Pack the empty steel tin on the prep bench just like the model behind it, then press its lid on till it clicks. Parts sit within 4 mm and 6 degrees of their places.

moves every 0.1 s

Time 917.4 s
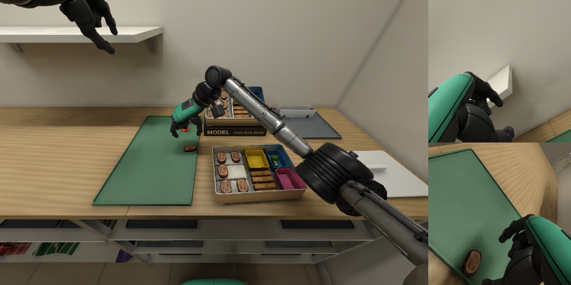C542 R476580347495598519401499483042t515508625i515585625m507544574r490540566l479539559e559561292 L444510342500582558503558419020t516478624i515428626m506457574r490460566l479461560e380519250 E500534

R504512499500500501500
R504519499
R502522500
R500525500
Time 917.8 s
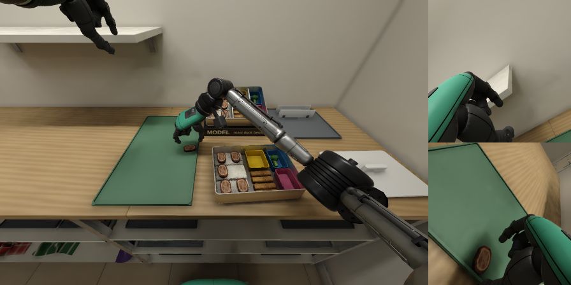C542 R477588347495598519401498483042t515508625i515585625m507544574r490540566l479539559e561565291 L444510342500582558503558419020t516478624i515428626m506457574r490460566l479461560e380519250 E500534

R500524500
R500519500
R500513500
hold
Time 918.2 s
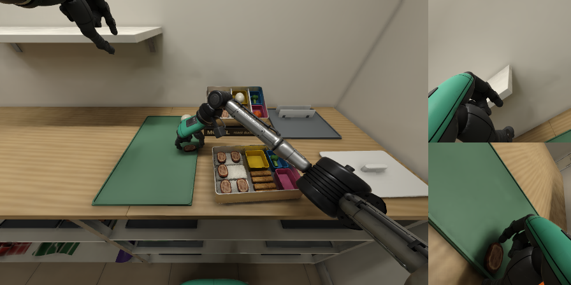C542 R477596347495598519401498483042t515508625i515585625m507544574r490540566l479539559e561568289 L444510342500582558503558419020t516478624i515428626m506457574r490460566l479461560e380519250 E500534

R500502499
hold
hold
Rt500503500i500496501
Rt500505500i500494501
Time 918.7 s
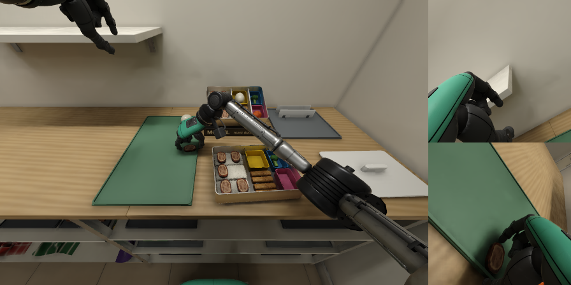C542 R477596347494598519401498483040t515509625i515585626m507544574r490540566l479539559e561568289 L444510342500582558503558419020t516478624i515428626m506457574r490460566l479461560e380519250 E500534

Ri500494500
Rt500504500i500496500
Rt500503500i500496500
Rt500503500i500495500
Rt500503500
Rt500499500i500495500
Rt500501500i500498500r500501499
Rm500500499l500500499
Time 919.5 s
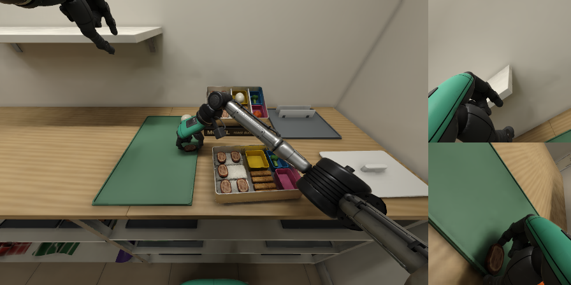C542 R477595347494598519401498483032t515514625i515579626m507544574r490541565l478539559e561568289 L444510342500582558503558419020t516478624i515428626m506457574r490460566l479461560e380519250 E500534

Rt500503500i500497500m500500498r500501498
Rl500500498
Rm500500498
Rr500500499
hold
R500499501
R500494501
R500488500i501496499
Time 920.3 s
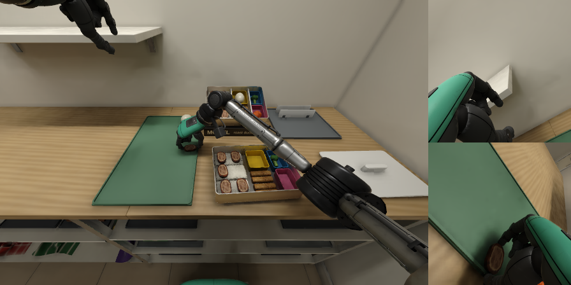C542 R477595347494598519401498483031t515516625i515579626m507544571r490541564l478539557e561568289 L444510342500582558503558419020t516478624i515428626m506457574r490460566l479461560e380519250 E500534

R500479500500500499500l501500500
R500474499t500502499i500497499
R500480499i500498500
hold
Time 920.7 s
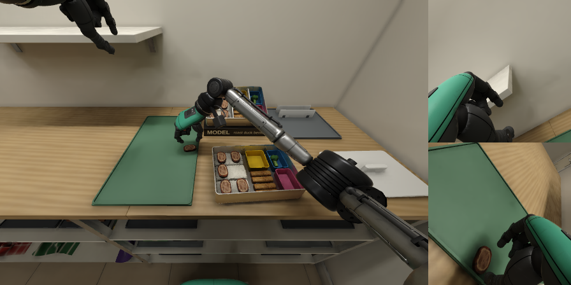C542 R477586347495598519401499483026t515518624i515575625m507544571r490541564l479540557e560564291 L444510342500582558503558419020t516478624i515428626m506457574r490460566l479461560e380519250 E500534

R500499500t500502500i500498500m500500503r500499503l500500502
Rt500504500i500496500
hold
Rt500504500i500496500
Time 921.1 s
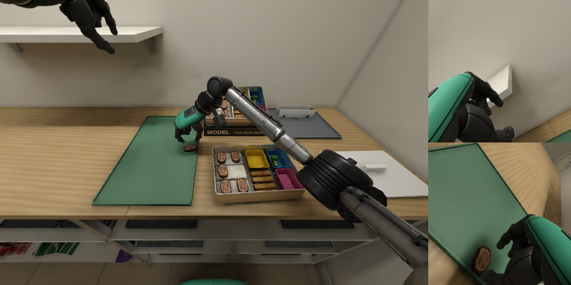C542 R477586347495598519401499483021t515521624i515571625m507544574r490540566l479539559e560564291 L444510342500582558503558419020t516478624i515428626m506457574r490460566l479461560e380519250 E500534

Ri500496500
Rt500503500i500496500
R500498500t500503500i500496500
R500493499i500496500
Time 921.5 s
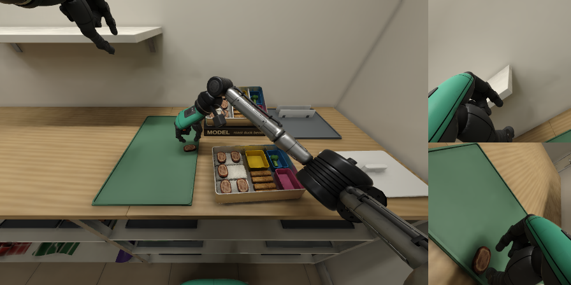C542 R477586347495598519401499483016t515524624i515567625m507544574r490540566l479539559e560564291 L444510342500582558503558419020t516478624i515428626m506457574r490460566l479461560e380519250 E500534

R500488499t500503500i500496500
R500484500t500503500i500496500
R499485500t500494500i500509500
R497491501500498499500t500488500i500516500
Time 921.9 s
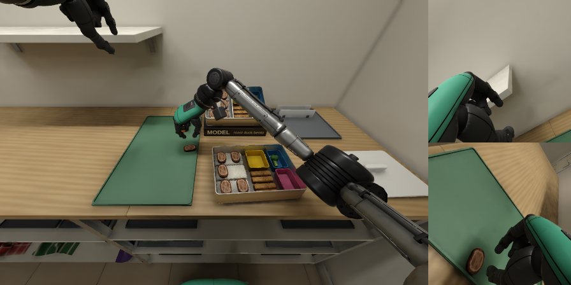C542 R477581347495598519401499483013t515526624i515564625m507544574r490540566l479539559e560562292 L444510342500582558503558419020t516478624i515428626m506457574r490460566l479461560e380519250 E500534

R496497502t500483500i500520500
Rt500487500i500514500
hold
hold
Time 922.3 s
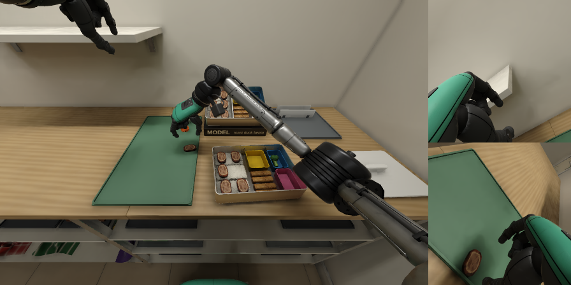C542 R476580347496598519402499482040t515510624i515585625m507544574r490540566l479539559e558560292 L444510342500582558503558419020t516478624i515428626m506457574r490460566l479461560e380519250 E500534

hold
R503506499500500502500
R504513499
R504520499500500502500
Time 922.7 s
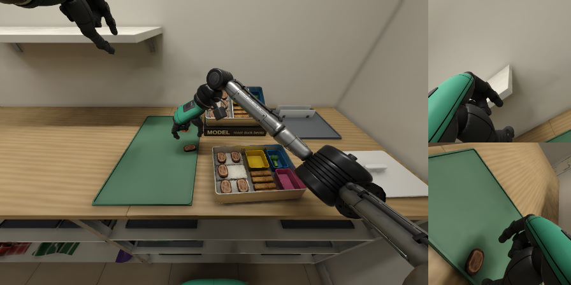C542 R477582347494598519402498482041t515508624i515585625m507544574r490540566l479539559e560562292 L444510342500582558503558419020t516478624i515428626m506457574r490460566l479461560e380519250 E500534

R502522500
R501525500
R500524500
R500520500
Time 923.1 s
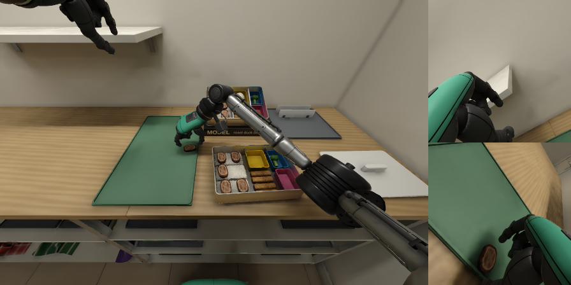C542 R477592347493598519402497482041t515508624i515585625m507544574r490540566l479539559e561567290 L444510342500582558503558419020t516478624i515428626m506457574r490460566l479461560e380519250 E500534

R500513500
R500506500
hold
hold
Rt500506500i500495500
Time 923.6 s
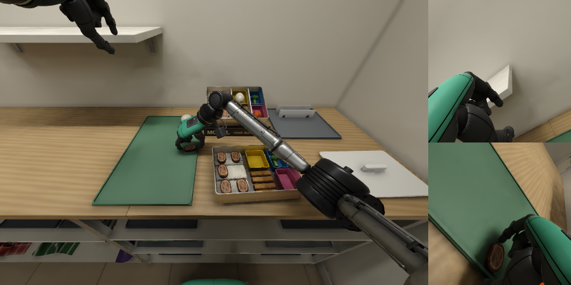C542 R477596347493598519402497482041t515508624i515585625m507544574r490540566l479539559e561569289 L444510342500582558503558419020t516478624i515428626m506457574r490460566l479461560e380519250 E500534

hold
Rt500506500i500495500
Rt500504500i500495500
Ri500495500
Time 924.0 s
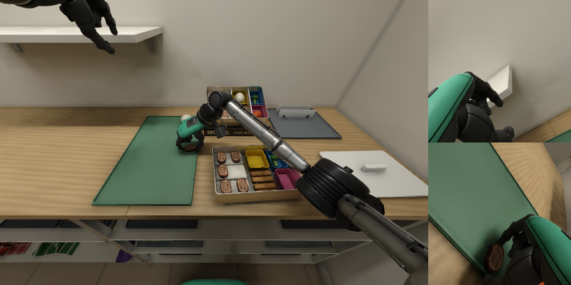C542 R477596347493598519402497482032t515514624i515580625m507544574r490540566l479539559e561569289 L444510342500582558503558419020t516478624i515428626m506457574r490460566l479461560e380519250 E500534

Rt500498500i500495500
Rt500501500i500498500r500500499
Ri500499500m500500498r500501498l500500499
hold
Rr500501498
Rt500502500i500497500m500500499l500500499
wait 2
R500494500i500498500m500500499
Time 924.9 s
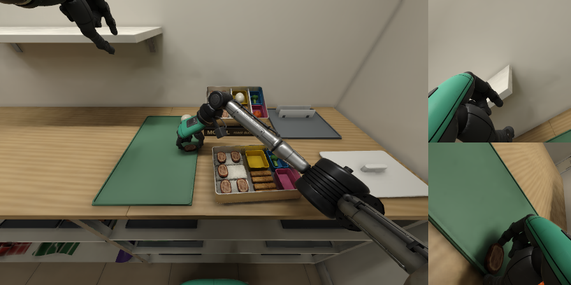C542 R477596347493598519402497482032t515514624i515579626m507544572r490541564l478540558e561569289 L444510342500582558503558419020t516478624i515428626m506457574r490460566l479461560e380519250 E500534

R500487500501500499500
R500478500t500502500i500497500
R500473499500500499500t500502500
R500476499t500502500i500498500
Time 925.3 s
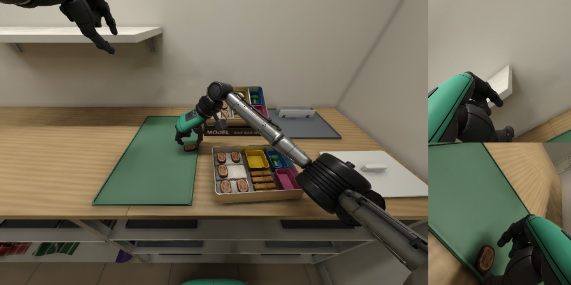C542 R477588347494598520402498482029t515516624i515576626m507544571r490541564l478540558e560565290 L444510342500582558503558419020t516478624i515428626m506457574r490460566l479461560e380519250 E500534

R499488499500500499500t500502500i500496500m499500503r500499502l500499502
R500497500t500504500i500494500
Rt500504500i500494500
R500500500t500504500i500494500m500500501
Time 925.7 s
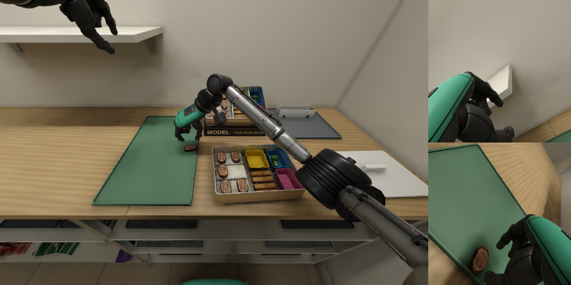C542 R477585347495598520402499482023t515520624i515571626m506544574r490540566l478539559e560564291 L444510342500582558503558419020t516478624i515428626m506457574r490460566l479461560e380519250 E500534

Rt500504500i500494500
Rt500504500i500494500
Rt499504500i500494500
Rt499504500i500494500
